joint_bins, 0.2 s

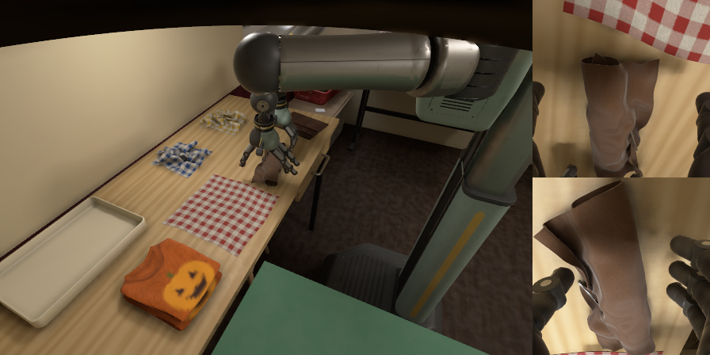R joints 93 9 -121 83 -59 11 -22, 522 -29 834, -8 4 -100, -99 -13 7, 82, tips 0 -51 145, 23 48 147, 0 49 147, -23 48 147. L joints 92 31 -113 101 -66 -3 -9, 500 145 855, 0 -2 -100, 98 20 0, 126, tips 0 76 145, 23 -103 129, 0 -73 147, -23 -103 129. Torso joints 765. Base. Camera 173 842 1446, 32 -70 -64, -91 -42 1

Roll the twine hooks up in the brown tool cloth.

127 133 128 128 131 133 123 151 128 130 128 128 126 128 128 127 128 128 127 128 126 123 130 124 131 133 120 255 128 128 128 128 128 128 128 128 128 128 128 128 128 128 128 128
